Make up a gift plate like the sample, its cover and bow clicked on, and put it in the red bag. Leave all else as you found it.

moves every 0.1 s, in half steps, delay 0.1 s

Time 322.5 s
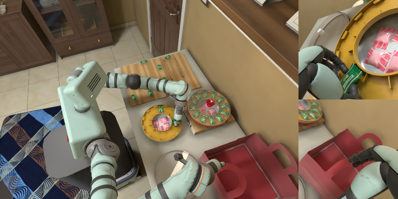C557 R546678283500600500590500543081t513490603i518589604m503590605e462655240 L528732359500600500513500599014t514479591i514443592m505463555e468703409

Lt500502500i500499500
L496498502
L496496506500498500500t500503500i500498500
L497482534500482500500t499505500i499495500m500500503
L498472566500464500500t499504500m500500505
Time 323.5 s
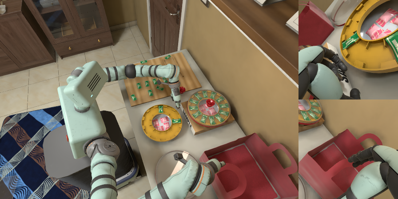C557 R546678283500600500590500543081t513490603i518589604m503590605e462655240 L528728389501600499459501591023t513485591i513436592m505463562e460711437

L481498617498438500500
L473500617498436500500
L467502615500438500500
L465502611500440500500e434508560
L465504607500440500500e435508550
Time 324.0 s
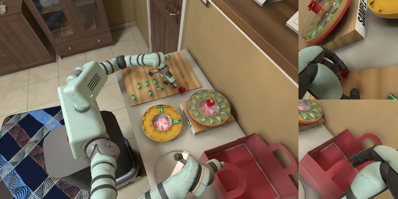C557 R546678283500600500590500543081t513490603i518589604m503590605e462655240 L521729421502600499414502552023t513485591i513436592m505463562e442715461

L468514591500448500500
L474520571500460500500
L485512540500476500500
L494502512
hold
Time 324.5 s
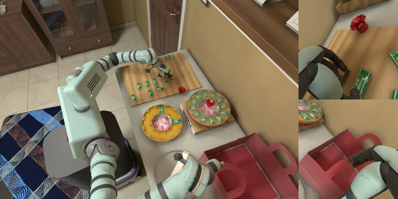C557 R546678283500600500590500543081t513490603i518589604m503590605e462655240 L515733440503600499401503516023t513485591i513436592m505463562e428717471

hold
hold
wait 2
L500498502
hold
L498496500
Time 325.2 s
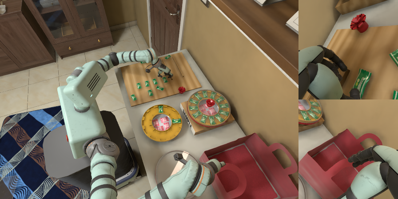C557 R546678283500600500590500543081t513490603i518589604m503590605e462655240 L515733440502600500401502517023t513485591i513436592m505463562e428717471

hold
hold
L498516498
L498534498
L498534498
L498526500t501497500i501503500
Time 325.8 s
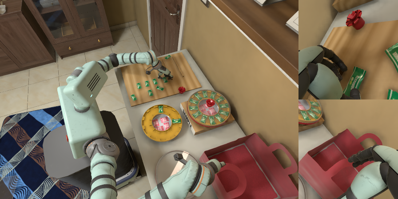C557 R546678283500600500590500543081t513490603i518589604m503590605e462655240 L516738440502600500401502517023t513485591i513436592m505463562e428719470

L498510500t501495500i501505500
Li501505500
Li500505500
L498498500t500498500i500505500
Lt500502500i500501500
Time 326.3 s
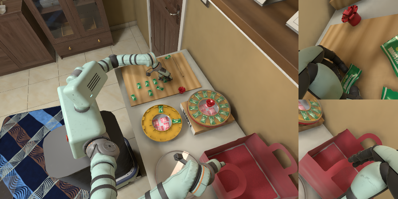C557 R546678283500600500590500543081t513490603i518589604m503590605e462655240 L516741440502600500401502517016t514481591i514441592m505463562e427721470

Lt500499499i501502499m500500499
Lt500498499i500503498m500500497
L496494500t500496499i500504499
L496474496502502500500t500496499i500504499m500500497
L496454486502506500500m500500497
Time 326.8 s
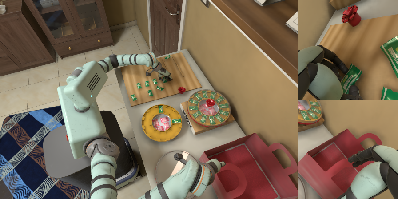C557 R546678283500600500590500543081t513490603i518589604m503590605e462655240 L515740439502600500401502517015t514480590i514443591m505463559e427721470

L489454454500510500500i501505499
L482466420498514502500m500500497
L479476395498516502500
L477480381500518500500
L475482377500520500500m500499498e551498463
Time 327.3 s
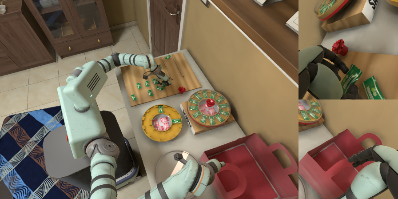C557 R546678283500600500590500543081t513490603i518589604m503590605e462655240 L512731420501600500404501529014t514479590i515443592m505463555e433715468

L475484377500520502500e555498457
L475484375498520502500e557492450
L475482375498520500500e557488444
L475482377500520500500e556486438
L475482377500520500500e556484430
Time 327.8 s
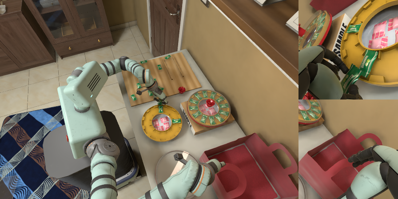C557 R546678283500600500590500543081t513490603i518589604m503590605e462655240 L506727384501600500411501546014t514479590i515443592m505462554e448713456

L475482377498520500500e552484423
L475484379498520500500e548484419
L475484383498518500500e542484415
L477490391498516500500e534490417
L482510414498514500500e520500435
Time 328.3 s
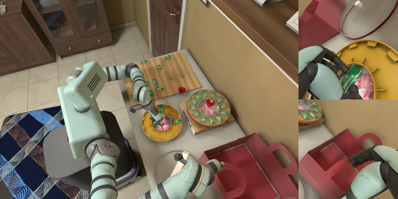C557 R546678283500600500590500543081t513490603i518589604m503590605e462655241 L499723350500600501421500562014t514479590i515443592m505462554e463707434

L486526442498512500500e509500464
L491520472498508500500e504498486
hold
hold
hold
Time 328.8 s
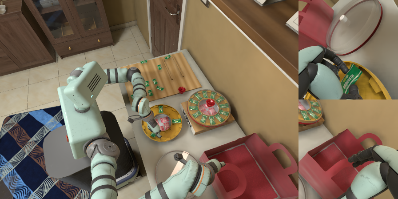C557 R546678283500600500590500543081t513490603i518589604m503590605e462655241 L497728339500600500426500567014t514479590i515443592m505462554e466705425

hold
hold
L498506500500496500500
L498514500500494500500
L498516500
L498514500i500504498
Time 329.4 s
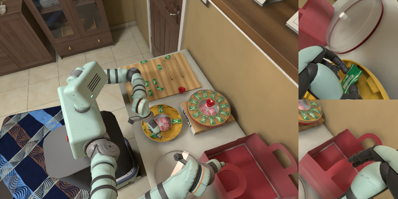C557 R546678283500600500590500543081t513490603i518589604m503590605e462655241 L497730339500600500424500565014t514479590i515443592m505462554e466706424

Lt500499500i500501500
Lt500501500i500499500
Lt500502500i500499500
Lt500502500i500499500
hold
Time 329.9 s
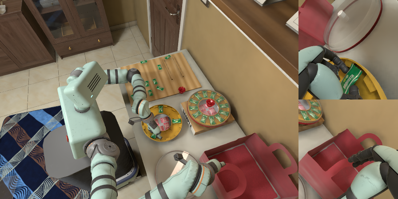C557 R546678283500600500590500543081t513490603i518589604m503590605e462655241 L497732339500600500424500565016t514481591i514441592m505462554e465708424

L496494504500498498500t500503500i500498500
L497474520500488498500t499505500i499495500m500501503
L495456540500478500500t499504500i499495499m500500505
L492466574500470500500t500502500m500500505
L489486604500462500500i500499499m500500505
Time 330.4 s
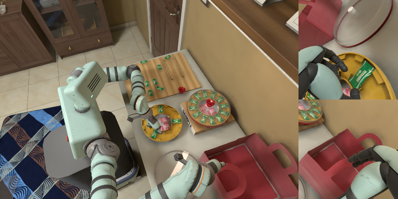C557 R546678283500600500590500543081t513490603i518589604m503590605e462655241 L497726346500600500417500556023t513485591i513437592m505463557e465703428

L487496618500458500500m500501504e464490587
L487500620500458500500
L487502620502458500500
L487502620502456500500m500500501
L487500620502456500500e438486576
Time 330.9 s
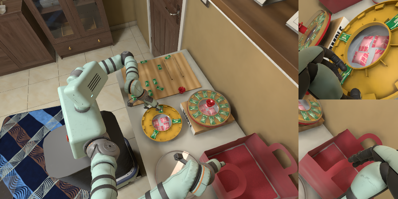C557 R546678283500600500590500543081t513490603i518589604m503590605e462655241 L494726378501600500402502519023t514485591i513436591m505464562e455699452

L487500620502458500500e434490568
L489502616502460500500e432490562
L489508606502462500500e437494550
L490524580502466500500
L493538552500474500500
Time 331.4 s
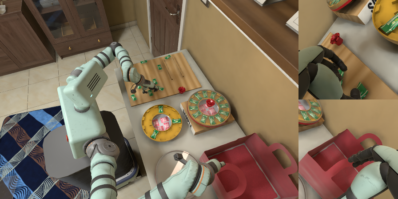C557 R546678283500600500590500543081t513490603i518589604m503590605e462655240 L491728409502600500402502481023t514485591i513436591m505464562e436695470

L497526526500486500500
hold
hold
hold
L496518500500498500500
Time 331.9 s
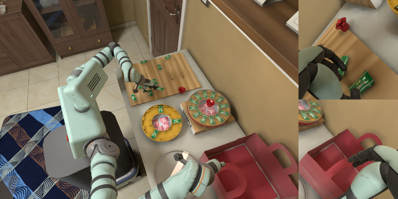C557 R546678283500600500590500543081t513490603i518589604m503590605e462655240 L491733414502600501404502472023t514485591i513436591m505464562e432698473

L496536498500494500500
L498534498
L498524500t500497500i500503500
Lt500495500i500505500
L496500500
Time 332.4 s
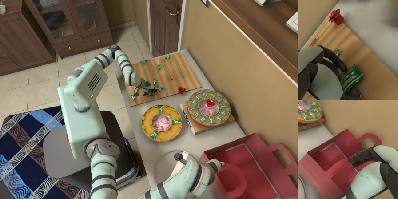C557 R546678283500600500590500543081t513490603i518589604m503590605e462655241 L491741413502600501405502470022t514485591i513437591m505464562e432702472

Li500505500
Li500505500
Lt501498500i501505500
Lt501497500i501505500
Lt500500499i500501500
Lt500497499i500502499m500500498
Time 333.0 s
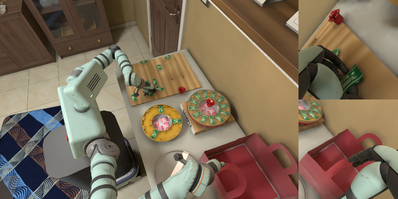C557 R546678283500600500590500543081t513490603i518589604m503590605e462655241 L491741413502600501405502470014t514481591i515444592m505464562e432703472

Lm500500497
L498494500t500496499i500504499
L500476496500502500500m500500497
L502456490m500500497
L503442472500504500500i501505498
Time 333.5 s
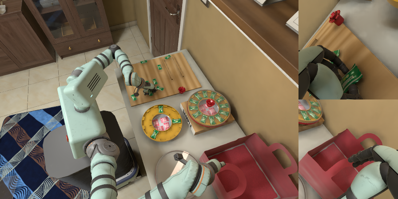C557 R546678283500600500590500543081t513490603i518589604m503590605e462655240 L491739413502600501404502470013t514479590i514444592m505464559e433701472

L509438450500508500500
L514450422500510502500m500500497
L519466401500510502500
L523482389500510500500e578486418
L523492387498510500500e572500410
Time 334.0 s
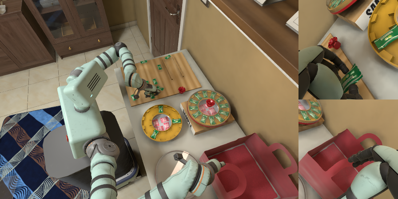C557 R546678283500600500590500543081t513490603i518589604m503590605e462655240 L495726396501600501403501477012t514479590i514444592m505463555e447689460

L521496387498512500500e562502408
L521498387498512500500e553504405
L523498385498510498500e545506401
L523498387498510498500e537510397
L521498393498510500500e527512403
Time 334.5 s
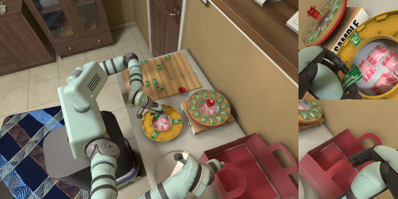C557 R546678283500600500590500543081t513490603i518589604m503590605e462655241 L502725364500600501401500487012t514479590i514444592m505464554e464688434

L519500401498510500500e518514410
L516506418498510498500e510518424
L510512436498508498500e504522440
L505510466
L502502490
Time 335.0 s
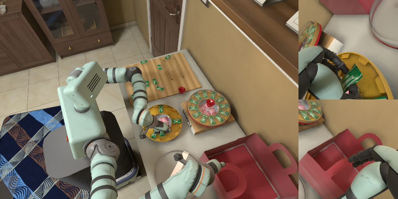C557 R546678283500600500590500543081t513490603i518589604m503590605e462655240 L507727338499600501400499496012t514479590i514444592m505464554e469690410

hold
hold
hold
hold
L496506502500498498500
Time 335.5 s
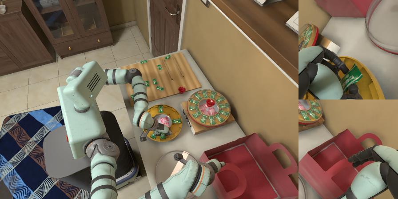C557 R546678283500600500590500543081t513490603i518589604m503590605e462654240 L508728337500600501400500496012t514479590i514444592m505464554e469691409

L496514504498496498500
L496516502
L498514502t500499500i501504499m500499500
L498506500i500501500m500499500
Lt500501500i500499500m500501500
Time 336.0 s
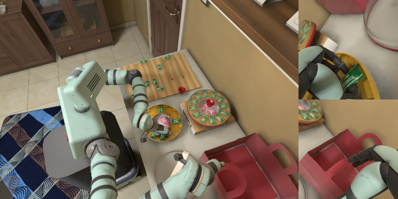C557 R546678283500600500590500543081t513490603i518589604m503590605e462654240 L508732337500600500400500494013t514479591i515444592m505463554e469693409

Lt500501500i500499500m500501500
Lt500503500i500498500
hold
Li500499499
Lt500500499i500499499m500500502
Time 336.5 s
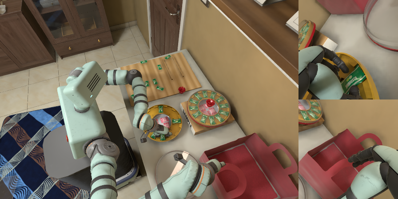C557 R546678283500600500590500543081t513490603i518589604m503590605e462654240 L508732337500600500400500494017t514482591i514441592m505464554e469694409

L498494506t499501500i499497500m500500505
L499482534502506500500t499503500i499495500m500500505
L502472566504510500500i499496500m500500505
L507478596506514500500m500499504
L509488618508518500500t500501500
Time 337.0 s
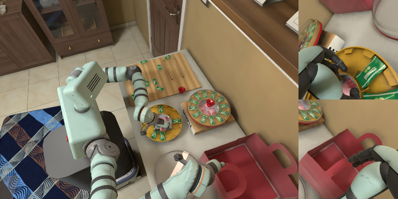C557 R546678283500600500590500543081t513490603i518589604m503590605e462654240 L509729347501600502400501500021t513484591i513437592m505464560e468693417

L509494628508520500500e467532609
L509494628508520500500
L511494628508520500500
L511494630508520498500
L509496630508520498500
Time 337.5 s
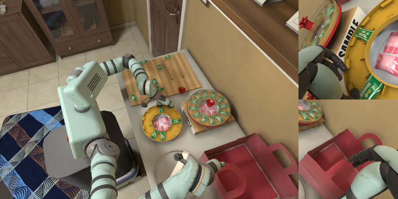C557 R546678283500600500590500543081t513490603i518589604m503590605e462655240 L513727383503600508402501519023t513485591i513436592m505463562e458699446

L509496630508518498500
L509494630508518498500e438524560
L509494630508520498500
L509496628508520498500
L509496630508520496500
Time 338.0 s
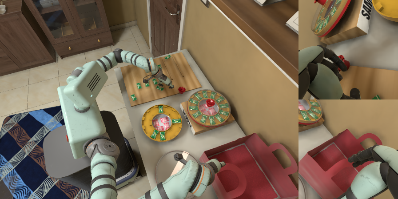C557 R546678283500600500590500543081t513490603i518589604m503590605e462655240 L516727419507599514407501537023t513485591i513436592m505463562e439705466

L509494630508520496500
L509494628508520496500
L509496628508520496500
L509496630508520496500
L509494630508520494500
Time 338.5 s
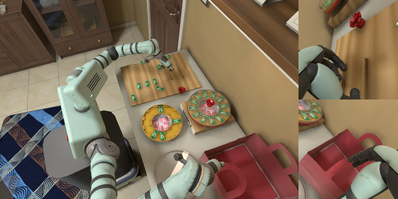C557 R546678283500600500590500543081t513490603i518589604m503590605e462655240 L519726456513598517416502555023t513485591i513436592m505463562e428707474

L509494628508520494500
L509498622508518496500
L509504612508516496500
L506526584506516496500
L503544552506512496500
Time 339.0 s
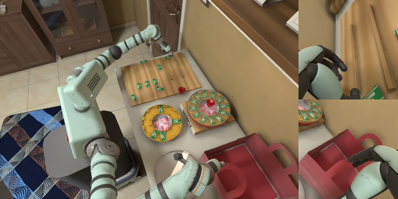C557 R546678283500600500590500543081t513490603i518589604m503590605e462655240 L523727489522596519427503569023t513485591i513436592m505463562e432703472

L501530524504506498500
hold
hold
L498496496502500500500
L498500498
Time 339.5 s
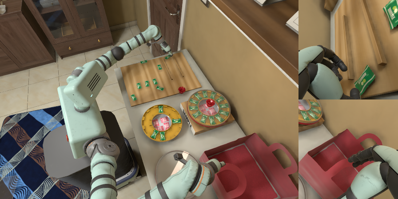C557 R546678283500600500590500543081t513490603i518589604m503590605e462655240 L523733494523595519430503572023t513485591i513436592m505463562e437703469

L496518496502502500500
L494534496502504500500
L496532498
L496524498t500497500i500503500
L496510498t501495500i501505500
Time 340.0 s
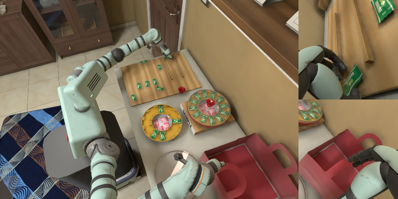C557 R546678283500600500590500543081t513490603i518589604m503590605e462655240 L523740494524595520432502573023t513485591i513436592m505463562e436706469

Lt501495500
Li501505500
Li501505500
Li500505500
Li500502500
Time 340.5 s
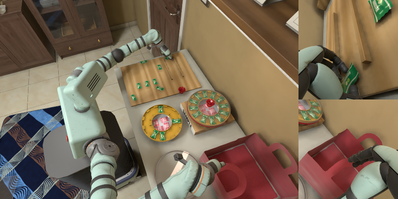C557 R546678283500600500590500543081t513490603i518589604m503590605e462655240 L523740494524595520432502573015t514480590i514442591m505463562e436707468

hold
L496498500t500498499i500502499m500500497
L496476496500504500500
L498452486500508500500t501496499i501505499
L497434460500516498500t500498500i500504500m500500497
L496432432500522500500t500499500i500503500
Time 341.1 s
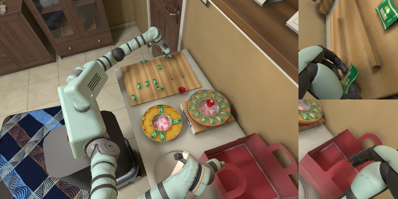C557 R546678283500600500590500543081t513490603i518589604m503590605e462655240 L523734491525595519435502576013t514479590i514444591m505463559e437705469

L497450404500526500500
L499474382500530500500
L499490374500530500500t500498499i501503498
L501496370498530500500m500500499
L501498370498532502500t500496499i501505498
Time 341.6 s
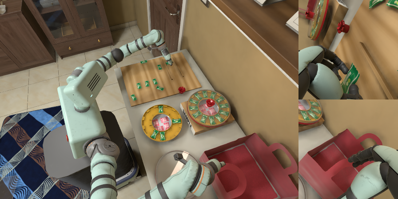C557 R546678283500600500590500543081t513490603i518589604m503590605e462655240 L524725462529595513457501590013t514479591i514444592m505463557e435707469

L499498370498532502500m500500498
L499498370500530500500
L501496368500530500500m500500498
L501496370498532500500
L499498372498532500500
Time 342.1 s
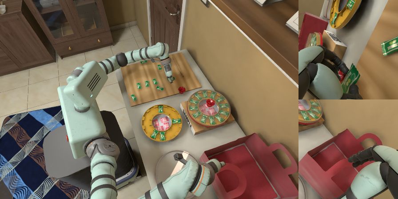C557 R546678283500600500590500543081t513490603i518589604m503590605e462655240 L524725425531595505485500599013t514479591i515444591m505463555e443710462

L499498372498530500500t500497499i500504499
L499498372500530500500m500500501
L499496372500530500500i500503499m500500502
L499496374498530500500
L501496374498530498500
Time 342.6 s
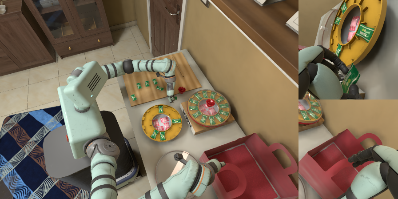C557 R546678283500600500590500543081t513490603i518589604m503590605e462655240 L525725389530595496514500599013t514479591i514444592m505463556e456710446

L501496374500530498500i501504499
L499498380500528500500
L497498388500526500500t500496498i501505498
L497506404500522498500m500500499
L498514426500518498500
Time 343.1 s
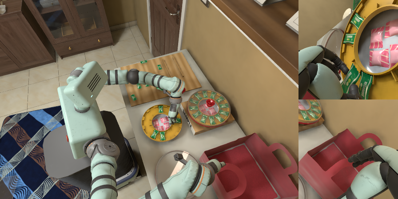C557 R546678283500600500590500543081t513490603i518589604m503590605e462655241 L526726355528595488541500591013t514479591i515444592m505463556e467705420

L497508460498510498500m500500498
hold
Lt500497499
Lt500498499i500503499m500500501
hold
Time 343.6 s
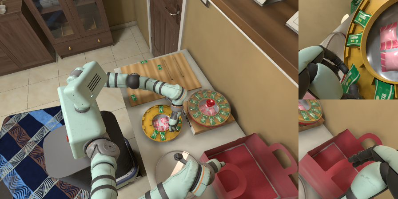C557 R546678283500600500590500543081t513490603i518589604m503590605e462655241 L526728348528595486547500589013t514479591i515444592m505463554e468704411

L498498500m500500502
L498502500
L496506502500502500500
L496510504
L496514504
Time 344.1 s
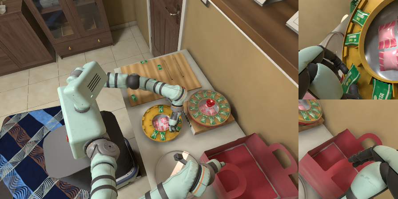C557 R546678283500600500590500543081t513490603i518589604m503590605e462655240 L526729348528595485547500588013t514479591i514444592m505463556e468704411

L496510502t500499499i500502499
L496502500t501500500i500501500
L496498500t500501500i500499500
Lt500502500i500498500
Lt499503500i500498500
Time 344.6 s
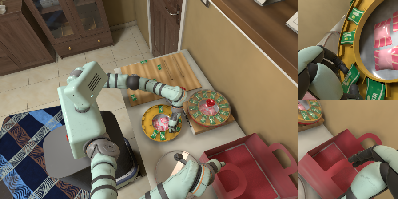C557 R546678283500600500590500543081t513490603i518589604m503590605e462655240 L526732348528595485547500588014t515480591i514442592m505463556e467706411

L496496502500500502500
Li500498500
Lt500499500m500500503
L494486514502500500500i500499500m500500504
L489468536502500504500i500500499m500500505
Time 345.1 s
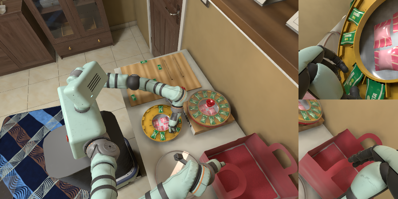C557 R546678283500600500590500543081t513490603i518589604m503590605e462655240 L526731348527595486547500588018t514482591i514440592m505463558e468706410

L480458565502500508500
L474460591504500510500
L473466603506500512500
L471470603506500512500
L472474595504500510500
